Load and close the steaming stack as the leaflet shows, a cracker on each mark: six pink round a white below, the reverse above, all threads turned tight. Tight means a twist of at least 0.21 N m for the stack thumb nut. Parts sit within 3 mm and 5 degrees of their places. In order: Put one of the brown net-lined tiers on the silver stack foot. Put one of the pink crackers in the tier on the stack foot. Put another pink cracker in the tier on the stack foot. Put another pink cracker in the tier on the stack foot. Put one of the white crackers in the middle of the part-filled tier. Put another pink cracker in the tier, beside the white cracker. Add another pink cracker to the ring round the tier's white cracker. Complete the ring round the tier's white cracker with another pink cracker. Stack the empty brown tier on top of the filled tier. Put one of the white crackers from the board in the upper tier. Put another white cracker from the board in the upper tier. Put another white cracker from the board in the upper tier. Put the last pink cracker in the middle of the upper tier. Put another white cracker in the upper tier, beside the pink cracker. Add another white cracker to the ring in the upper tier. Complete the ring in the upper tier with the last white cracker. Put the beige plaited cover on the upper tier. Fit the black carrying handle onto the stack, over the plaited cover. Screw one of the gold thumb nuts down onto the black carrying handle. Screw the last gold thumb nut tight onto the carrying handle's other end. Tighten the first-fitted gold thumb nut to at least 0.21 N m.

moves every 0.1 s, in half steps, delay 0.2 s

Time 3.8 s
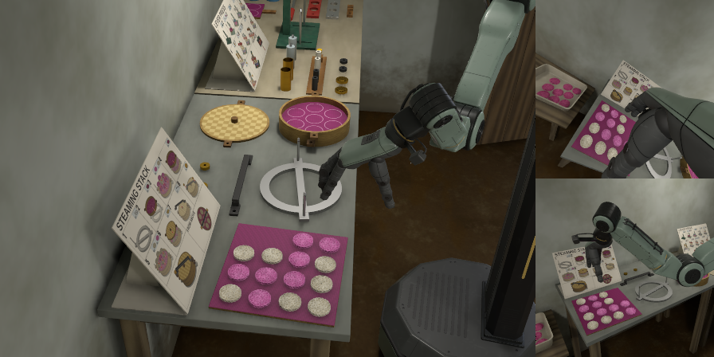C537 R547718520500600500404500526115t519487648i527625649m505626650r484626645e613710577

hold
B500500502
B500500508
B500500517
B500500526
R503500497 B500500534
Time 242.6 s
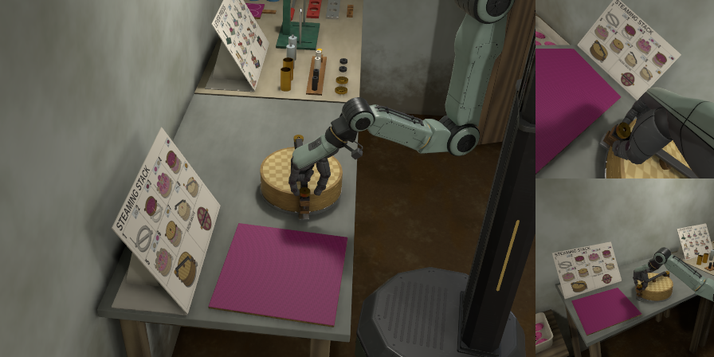C537 R527780607500600500400500497020t520531649i520587650m508552589r486548580e634755638

R485500475i500499500
R498502465i500501500
R491500464t504503500
R503498474t505505500
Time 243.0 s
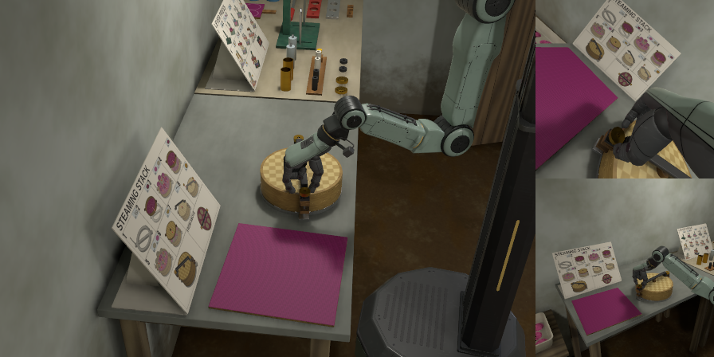C537 R523780606501600500400501497022t516526649i520581650m508552589r486548580e628754636

R539498488t505508499
R547502505
R516500521t500501500
R495500532t499499500
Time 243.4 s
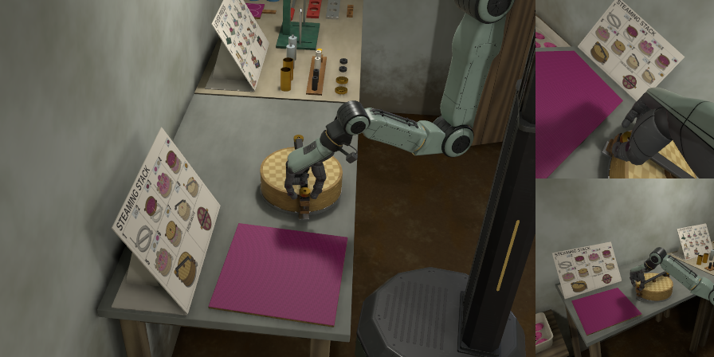C537 R526780602500600500400500497019t520530649i520582650m508552589r486548580e630755637

R498502540
R493502533t499499500i499494499
R470502517i499493499
R465500495i500494500
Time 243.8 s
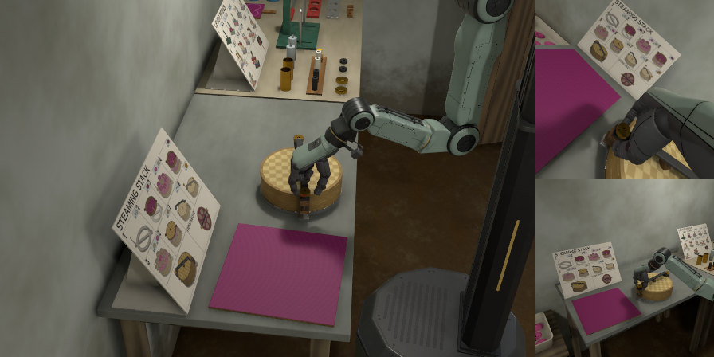C537 R527780608500600500400500497020t520530648i520587650m508552589r486548580e634755638

R485500475i500499500
R497500466i500501500
R491500464i500502500
R504498473t505506500
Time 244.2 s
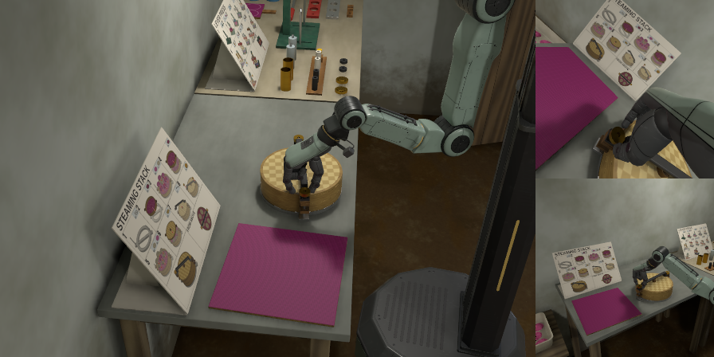C537 R523780607500600500400501497020t516527649i520580650m508552589r486548580e629754636

R540498486
R546502507t502506499
R516500521t500501500
R495500532t499499500
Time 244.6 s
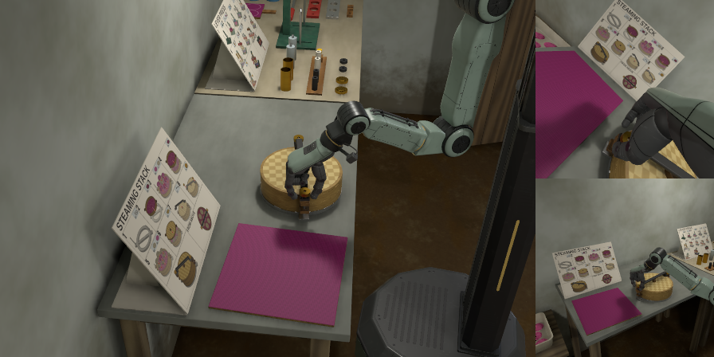C537 R527780602500600500400500497018t521530649i520582650m508552589r486548580e633755638

R498502540i499495499
R499502533i499494499
R489502517i499493499
R483500505i500493499
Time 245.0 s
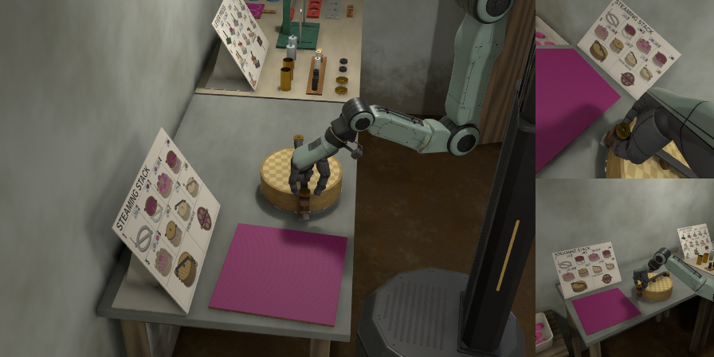C537 R527780608500600500400500497020t520530649i520587650m508552589r486548580e634755638

Ri500497500
R496500499i500501500
hold
Ri500502500
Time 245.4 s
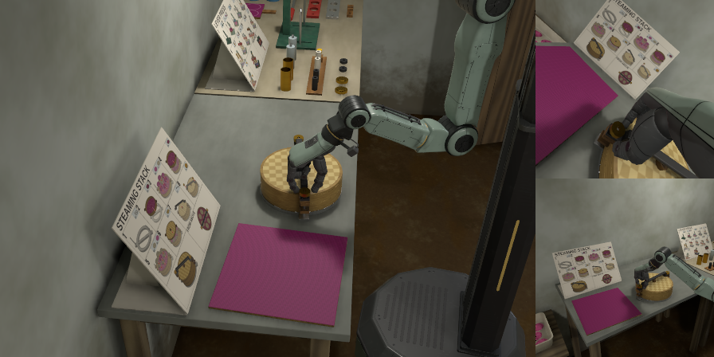C537 R525780609500600500400500497017t520530649i520580650m508552589r486548580e632755637

R494500501
R481500498
R480498489
R495498478
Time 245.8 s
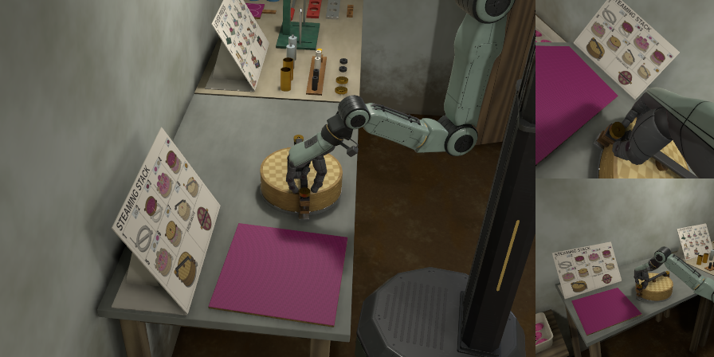C537 R525780609500600500400500497018t520530649i520582650m508552589r486548580e631755637

R501500467
R491500464t504504500
R502500473t504506499
R539500488t504508499
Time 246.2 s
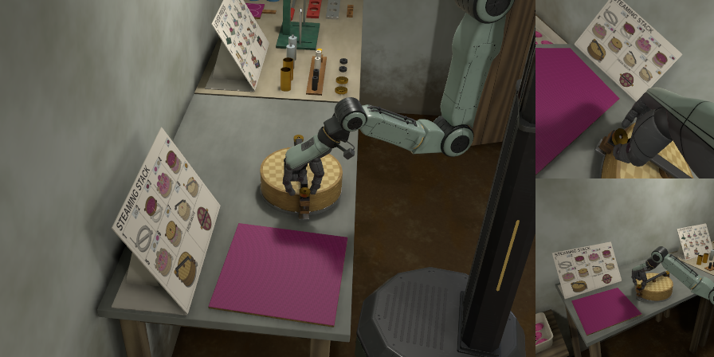C537 R523780605500600500400500497023t516525649i520582650m508552589r486548580e628754636

R549500506t502507499
R519498521t500501500
R495500532t499498501
R497502539t499498500i499494499
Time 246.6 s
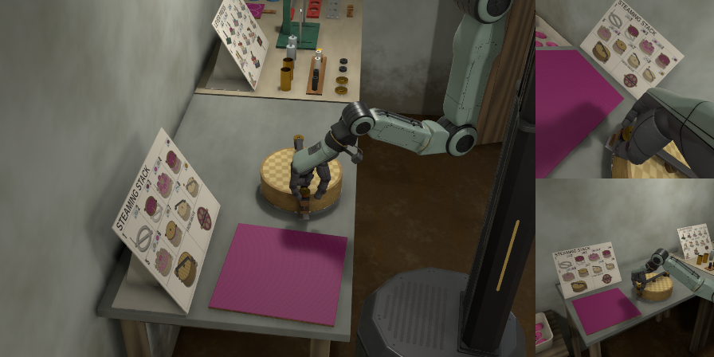C537 R528780602500600500400500497018t521531648i520585650m508552589r486548580e633755638

R492502532i499493499
R470500517i500492499
R465500495
R485502475i499500500
